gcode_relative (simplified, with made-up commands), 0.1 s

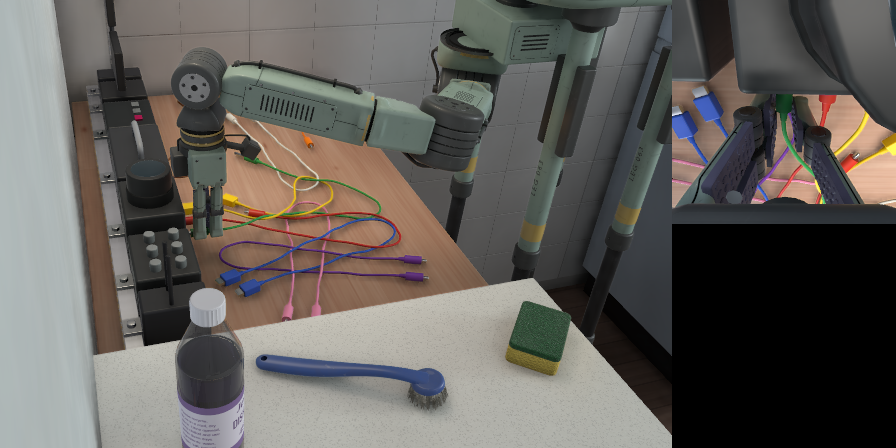R 766 181 58, 0 0 -100, 1 -100 0, 12. Base. Camera 931 1130 714, -31 -77 -56, -94 33 7

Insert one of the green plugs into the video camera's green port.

G91 G1 X2.2 Y0.1 Z-0.1 A0.0 B-0.3 C-0.1 S0.0
